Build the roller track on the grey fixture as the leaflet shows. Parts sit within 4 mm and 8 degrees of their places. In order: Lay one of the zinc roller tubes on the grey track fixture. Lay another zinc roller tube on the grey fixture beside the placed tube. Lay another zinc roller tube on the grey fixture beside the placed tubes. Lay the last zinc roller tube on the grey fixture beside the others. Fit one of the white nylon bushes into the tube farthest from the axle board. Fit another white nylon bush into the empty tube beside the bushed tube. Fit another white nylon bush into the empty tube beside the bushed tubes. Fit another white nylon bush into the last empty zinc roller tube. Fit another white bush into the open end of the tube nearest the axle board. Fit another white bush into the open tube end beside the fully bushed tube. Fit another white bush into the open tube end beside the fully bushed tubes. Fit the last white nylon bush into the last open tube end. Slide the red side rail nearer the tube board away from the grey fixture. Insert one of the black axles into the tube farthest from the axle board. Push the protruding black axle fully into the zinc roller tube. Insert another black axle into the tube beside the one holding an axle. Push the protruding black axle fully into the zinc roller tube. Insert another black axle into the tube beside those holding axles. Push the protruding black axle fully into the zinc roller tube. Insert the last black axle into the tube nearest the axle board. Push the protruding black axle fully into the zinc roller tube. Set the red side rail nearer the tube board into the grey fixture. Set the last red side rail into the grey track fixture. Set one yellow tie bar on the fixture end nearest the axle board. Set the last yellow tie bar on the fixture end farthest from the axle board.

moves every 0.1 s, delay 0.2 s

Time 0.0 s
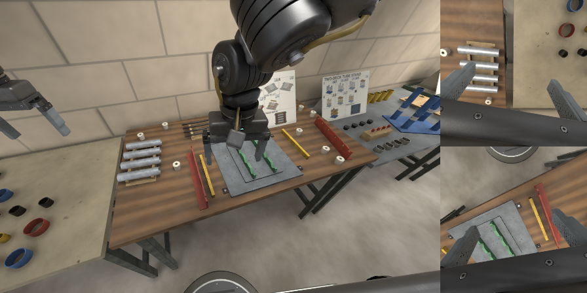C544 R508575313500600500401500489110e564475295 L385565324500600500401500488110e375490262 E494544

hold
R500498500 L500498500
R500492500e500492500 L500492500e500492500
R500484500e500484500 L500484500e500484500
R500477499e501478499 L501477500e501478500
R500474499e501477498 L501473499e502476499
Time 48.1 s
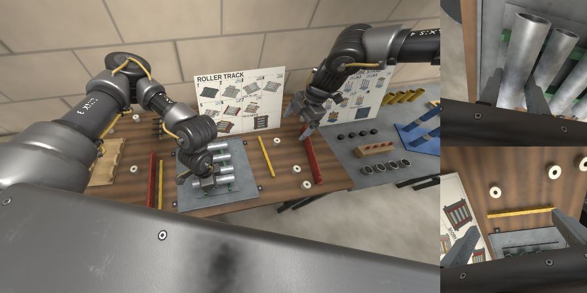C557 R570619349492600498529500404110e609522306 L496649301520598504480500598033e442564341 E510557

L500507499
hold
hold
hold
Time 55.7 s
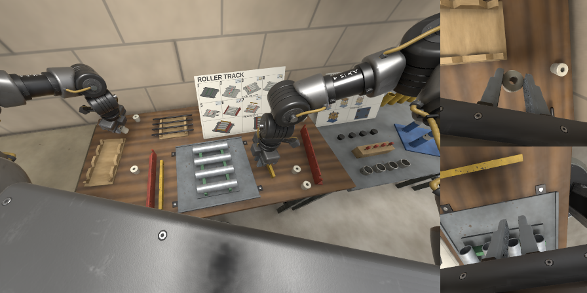C557 R532639315499600499522500402016e584536318 L385642361476595521517482597031e364551308 E510557

R476527479500501499500 L547501465499496480500
R488531489 L548501464498496480500
R494530496 L549500464498496480500
R497525498 L549500463497496480500
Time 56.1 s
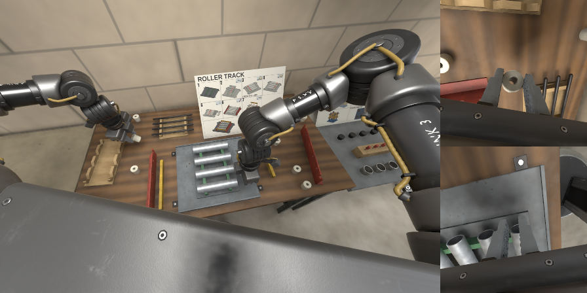C557 R521650306500600500520500402016e570546321 L405642347501598521505479598031e359552300 E510557

R498514499 L548500463497496480500e493505486
R499505500 L548501462497496480500e494505488
L547503461497496481500
R500500500 L546504460496496481500
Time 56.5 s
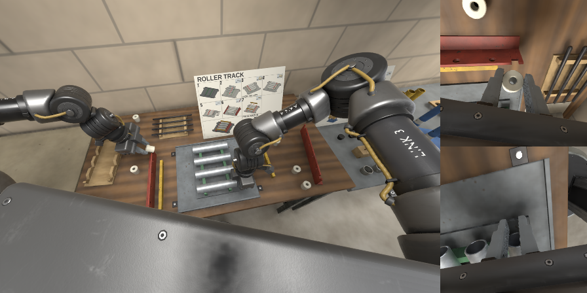C557 R520657305500600500520500402016e568552321 L424643333526595519494482598030e355554295 E510557

L545506459496496482500
L543509458496497482500
L541512458497497483500
L539514458497497484500
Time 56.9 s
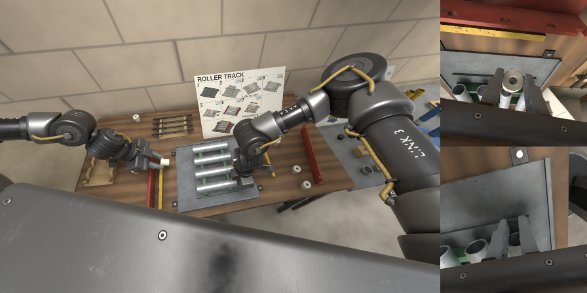C557 R520657305500600500520500402016e567552321 L443645316548586516486489598030e354560291 E510557

L538514458496497485500
L536514459496498486500e509532500
L531513468497498489500
L524511478498499492500
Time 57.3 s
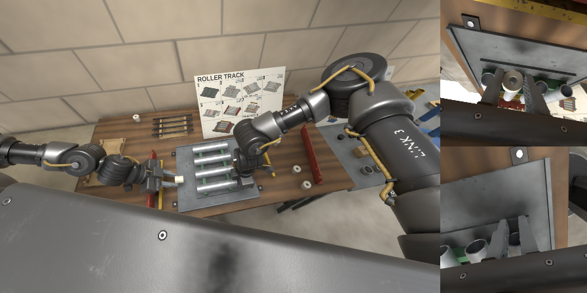C557 R520657305500600500520500402016e568552321 L459651300564575515481497598030e356572291 E510557

L519509489
L515507497
L509505500
hold
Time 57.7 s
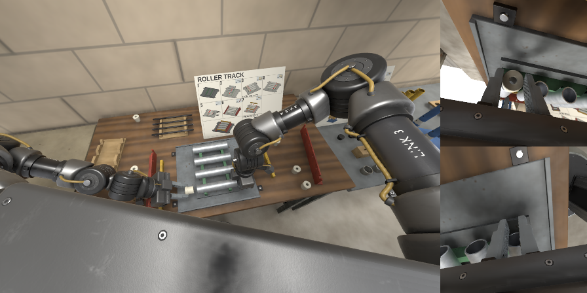C557 R520657305500600500520500402016e568553321 L468655294569571514480500598030e360581293 E510557

hold
hold
hold
R499500499 L501500501
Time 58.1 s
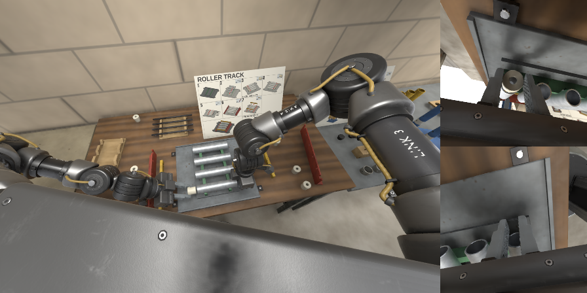C557 R520657305500600500520500402016e567553321 L468655295569571514480500598030e361582294 E510557

R498500499 L503500501
R497500499 L505500501
R497500499 L507500501
L509500502
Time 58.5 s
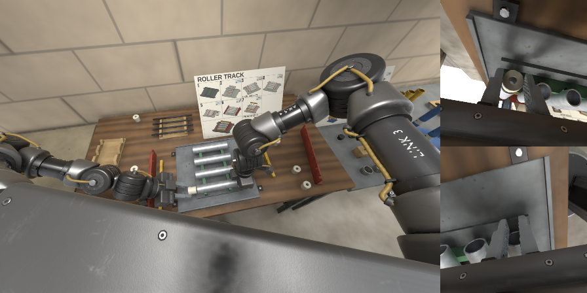C557 R519657305500600500520500402016e567553321 L469655295569571514480500598030e362583294 E510557

L511499502
L513499503
L512500503
L508500501
